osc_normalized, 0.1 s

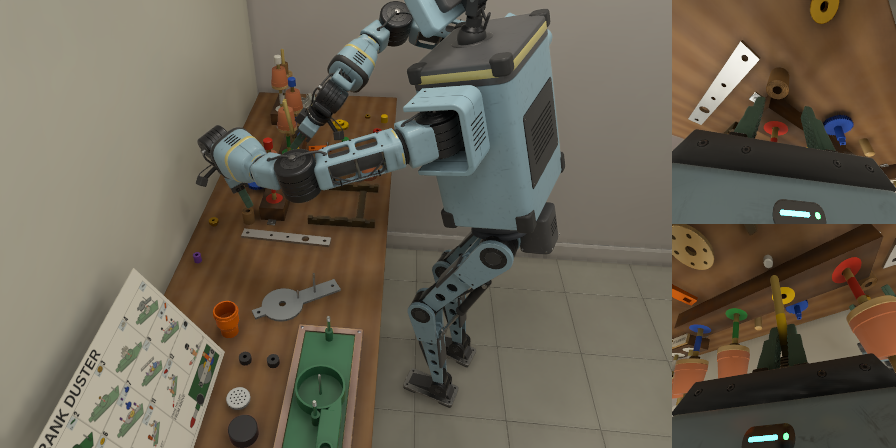R 509 168 984, 55 13 -83, -23 97 0, 11. L 557 367 899, -15 -22 -96, 82 -57 0, 52. Base. Camera -331 1301 1877, 40 -64 -65, -86 -51 -2

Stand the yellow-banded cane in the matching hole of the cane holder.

[0.058, 0.022, 0.002, 0.019, -0.077, 0.079, 0.99, -0.015, 0.016, -0.018, 0.004, -0.009, -0.015, 0.06, 0.000, 0.000, 0.000]
